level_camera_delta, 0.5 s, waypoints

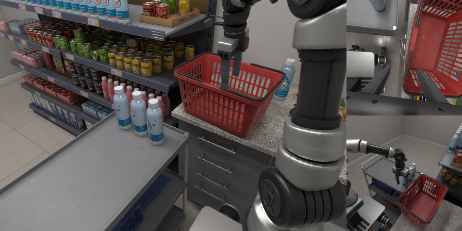R 201 387 727, 9 99 11, 60 -15 79, 76. Camera 689, -1 60 80, 100 2 0

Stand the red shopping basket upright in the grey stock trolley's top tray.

R436515566512505491500
